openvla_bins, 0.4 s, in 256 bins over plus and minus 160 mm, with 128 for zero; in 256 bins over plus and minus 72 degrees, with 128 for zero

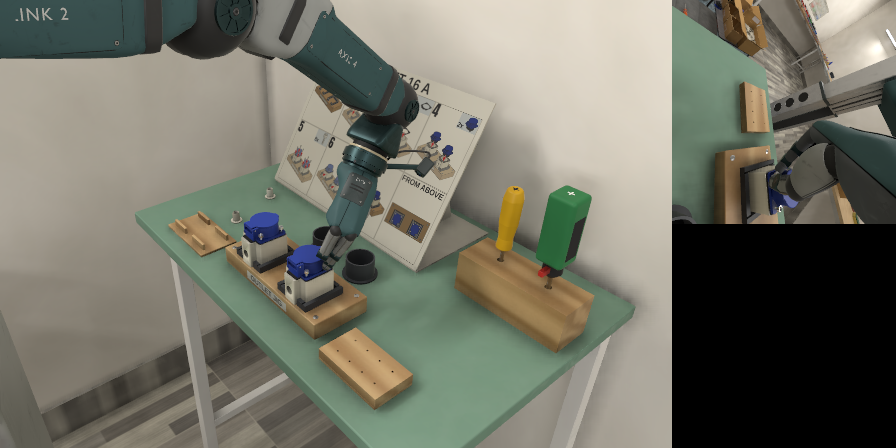R -8 49 871, -34 71 61, -26 55 -79, 0, tips 15 37 124, 16 57 126, 6 44 73. Base. Camera 608, 1 -84 -54

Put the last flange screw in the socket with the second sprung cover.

128 128 128 128 128 128 8 128 125 128 128 132 129 128 128 128 128 128 128
